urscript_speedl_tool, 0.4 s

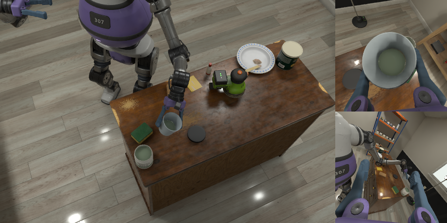R -466 892 967, 99 11 5, 8 -26 -96, 100. L 35 1212 610, -21 71 -67, -92 -38 -11, 91. Camera 1414, 2 87 49, 100 -2 0

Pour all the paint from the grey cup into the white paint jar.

speedl(in_tool([0.000, 0.000, 0.000, 0.00, 0.00, 0.00]), a=5) # right
rq_move(0) # right
speedl(in_tool([-0.010, 0.204, 0.116, -0.38, -0.07, -0.08]), a=5) # left
rq_move(36) # left
